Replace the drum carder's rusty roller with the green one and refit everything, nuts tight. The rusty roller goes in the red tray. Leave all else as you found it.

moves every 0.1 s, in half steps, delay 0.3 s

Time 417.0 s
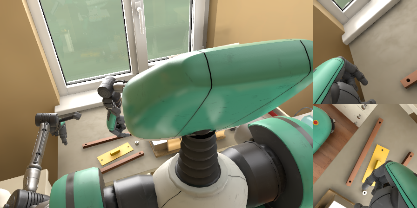C537 R463663425562574525429567477016t515525624i515569625m506544574r490540566l479539560e530608400 L391684443500600500530500405017t515476625i515430625m506457574r490460566l478461560e406645336

hold
hold
hold
hold
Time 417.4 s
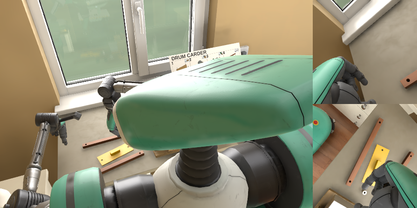C537 R463663425562574525429567477016t515525624i515569625m506544574r490540566l479539560e530608400 L391684443500600500530500405017t515476625i515430625m506457574r490460566l478461560e406645336

hold
hold
R501506510499510504500 L503500499
R503510521496520509500 L504500501
R505514525497524512500 L506502502
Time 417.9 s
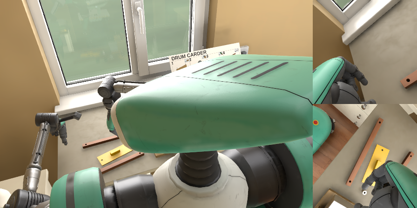C537 R463663425562575524429566477016t515525624i515569625m506544574r490540566l479539560e530608400 L391684443500600500530500405017t515476625i515430625m506457574r490460566l478461560e406645336

R503514524498526511500 L506502502
R503514524498526511500 L506502502
R503512524499524512500 L506502502
R503512524499524512500 L509504501
